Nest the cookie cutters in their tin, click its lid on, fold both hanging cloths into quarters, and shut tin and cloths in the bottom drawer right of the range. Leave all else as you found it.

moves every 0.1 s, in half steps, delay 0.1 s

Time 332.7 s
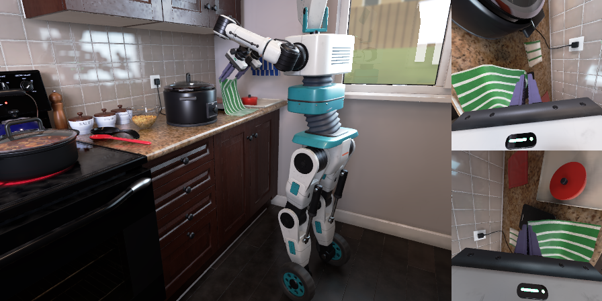C518 R516528718441571538560570461002e624506709 L491528679441571538440430538008e499466587

hold
hold
hold
hold
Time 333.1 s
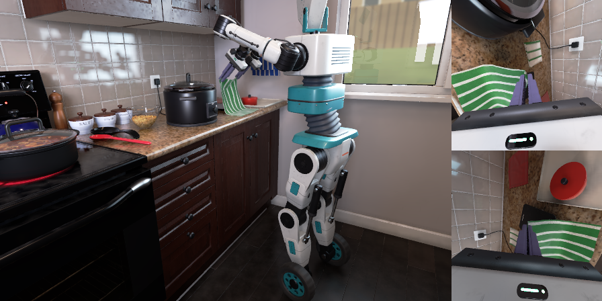C518 R516528718441571538560570461002e625506709 L491528679441571538440430538008e499466587

hold
hold
R498506500 L498506500
R498514502500498500500 L496514500498500502500
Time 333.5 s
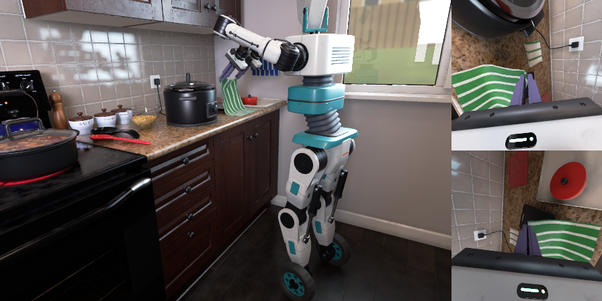C518 R516529718441571538560570461002e625506709 L491529679441571538440430538008e499466587

R496520504 L492522500
R494524506 L492524502e498506502
R492528504 L492528502e498506502
R494532504 L490530502
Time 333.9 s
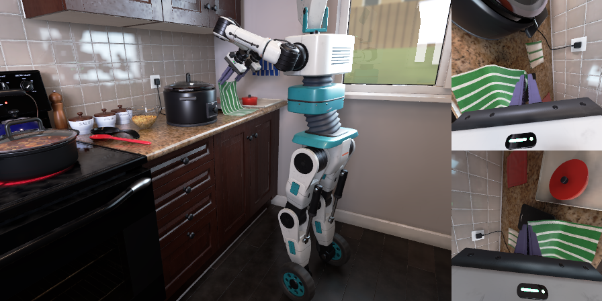C518 R515533719441571538560570462002e625508708 L489533679440571537440429538008e499467588

R494532506 L490532500
R494530506 L490532500
R494530502 L492530500
R498528502502500502500 L494528498
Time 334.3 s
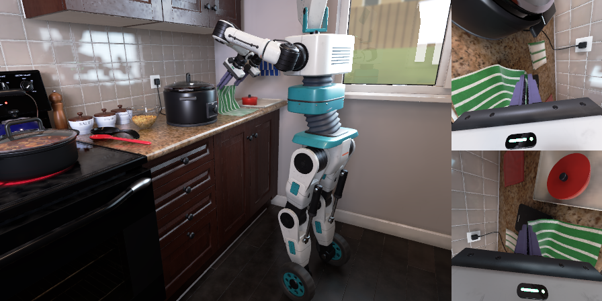C518 R514541720441571538560570462002e625512708 L487541679440571537440429539008e497471589

R502526500 L502526494502500500500
R508524496500500500500 L508524492
R514522493 L512522488
R520520489 L519520487
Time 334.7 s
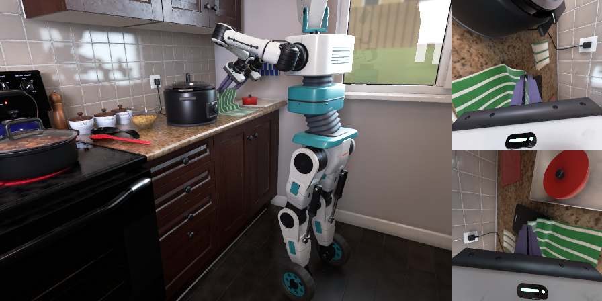C518 R515546720440570538559571462002e626515708 L488546678440571538440429538008e497473589

R523518487500498500500 L521518485
R523518487 L523518485
R521520487 L523518485498498500500e506500510
R521518487 L523518485e508498512
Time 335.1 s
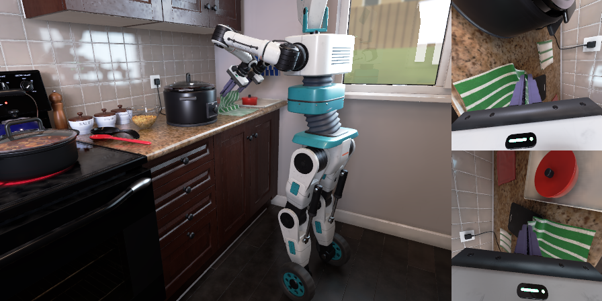C518 R520551716440570538560571463002e632518709 L493551674440571537440429538008e497475590

R522518489 L525518485
R523520487500498498500 L523518485
R523520487 L521520485500498500500
R521520487 L521520487
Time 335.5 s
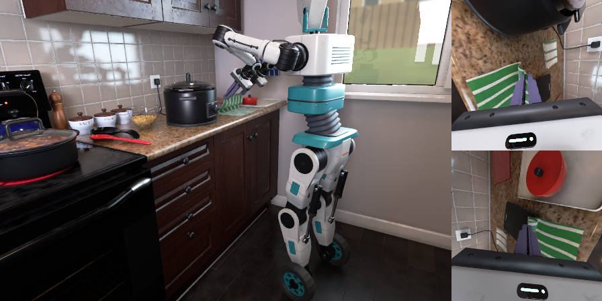C518 R525555713440571537560571463002e637520709 L498555671440571537440429537008e497476592

R520520489500500502500 L523520487500500502500
R520520489 L523520487
R521520487 L523520487502500502500
R521520487500498500500 L521520487
